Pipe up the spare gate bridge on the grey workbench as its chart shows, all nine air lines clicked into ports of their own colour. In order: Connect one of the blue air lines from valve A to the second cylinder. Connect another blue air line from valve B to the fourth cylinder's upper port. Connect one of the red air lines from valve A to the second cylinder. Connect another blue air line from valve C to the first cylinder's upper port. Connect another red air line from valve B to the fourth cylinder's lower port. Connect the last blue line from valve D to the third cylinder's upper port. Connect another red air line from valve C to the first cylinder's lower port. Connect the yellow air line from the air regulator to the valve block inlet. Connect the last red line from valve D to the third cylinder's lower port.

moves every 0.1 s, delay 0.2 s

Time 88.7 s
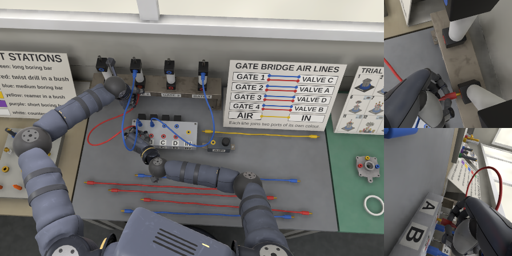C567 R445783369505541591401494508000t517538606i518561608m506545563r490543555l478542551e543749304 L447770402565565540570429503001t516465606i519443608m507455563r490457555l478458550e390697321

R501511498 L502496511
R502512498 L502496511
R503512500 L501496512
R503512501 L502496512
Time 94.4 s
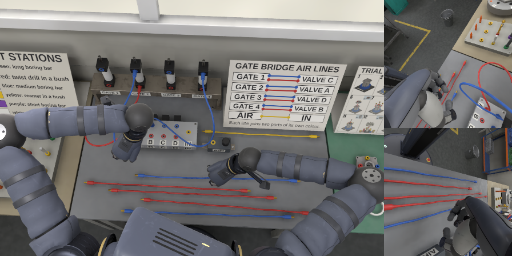C567 R526773323498589546427531438006t518531607i518562608m506543574r490540566l479539560e609692292 L448730332498592539555468577007t517469606i518437608m506457574r490459566l478461560e390664315

R549496495489490490500 L510530470493485507500e522510514
R547498496489490490500 L507541477494486506500e520518515
R544501498489490490500 L505547483495488505500e517525515
R538504499490490490500 L504549485495490504500
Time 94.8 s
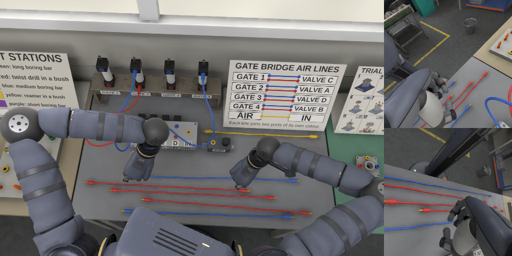C567 R547772320505595531443528423006t518531607i518562608m506543574r490540566l479539560e614690284 L452739317480594527538482591007t517469606i518437608m506457574r490459566l478461560e400666321

R531507501491491490500 L504550485495490504500
R526510503491492491500 L505549486496490504500
R524513504491492492500e490500517 L505549486496490504500
R523514503492492492500 L505549486496490504500
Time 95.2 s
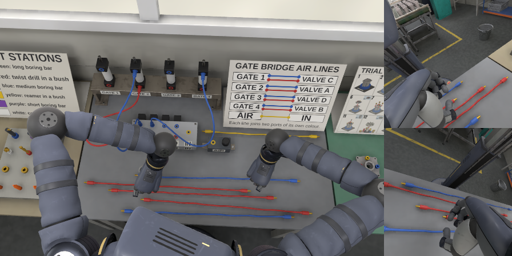C567 R563774319515597518459523412006t518531607i518562608m506543574r490540566l479539560e614690284 L454761310469594516524491597007t517469606i518437608m506457574r490459566l478461560e407678327

R523513503492492491500 L505550487496490504500
R523514502492492491500e492513513 L504543500496491503500
R522514503492491492500e492514511 L504531518497493502500e502517500
R522513503492491492500 L504517532499496501500e507512500
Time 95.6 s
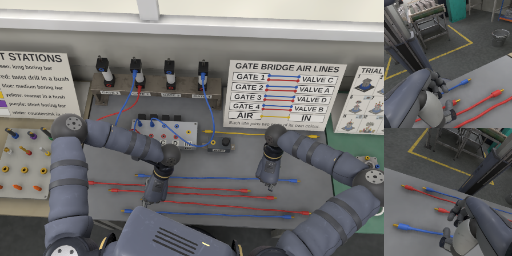C567 R574780320525597508472515405006t518531607i518562608m506543574r490540566l479539560e610691290 L455783304461592505509498600007t517469606i518437608m506457574r490459566l478461560e415694330

R522513503492492492500 L503505539e509506501
R520513502492492493500 L502499537500500500500e507501501
R518511501493493494500 L502497534e507499501
R513507501495495495500 L501498524
